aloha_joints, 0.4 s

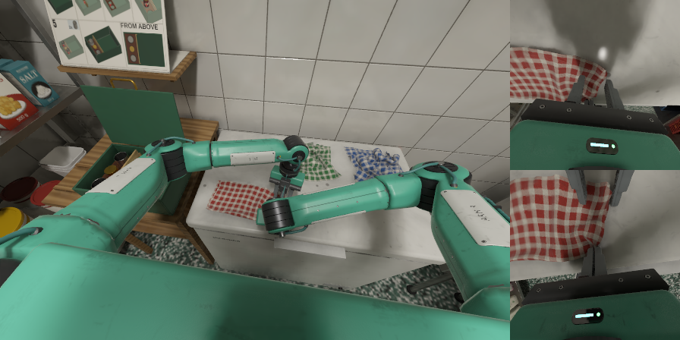R joints 69 19 -107 122 -139 87 109, 406 -13 23, 34 0 -94, 1 -100 0, 2. L joints 65 10 -86 84 -100 95 61, 496 -34 33, -28 6 -96, -23 -97 0, 38. Torso joints 719. Base. Head 9 52. Camera 131 11 653, 61 9 -79, 15 -99 0
[1.131, 0.179, -1.497, 1.471, -1.747, 1.662, 1.062, 0.34, 1.208, 0.340, -1.873, 2.127, -2.422, 1.525, 1.903, 0.02, 0.719, 0.000, 0.000, 0.000, 0.150, 0.901]

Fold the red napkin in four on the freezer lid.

[1.135, 0.156, -1.508, 1.449, -1.735, 1.681, 1.008, 0.34, 1.202, 0.335, -1.887, 2.137, -2.468, 1.538, 1.926, 0.03, 0.719, 0.000, 0.000, 0.000, 0.150, 0.901]
